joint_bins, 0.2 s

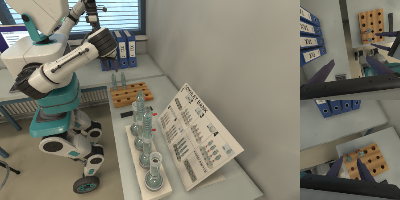R joints 117 5 -99 106 -78 61 39, 358 127 207, 17 31 -94, 88 -48 0, 56. L joints 137 67 -93 117 -53 115 -121, 300 300 352, 0 0 -100, 0 -100 0, 128. Torso joints 324. Base. Camera 322 -805 672, 25 73 -63, 95 -31 2

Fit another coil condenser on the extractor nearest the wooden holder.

126 123 126 125 125 126 129 111 128 128 128 128 128 128 128 255 128 128 128 128
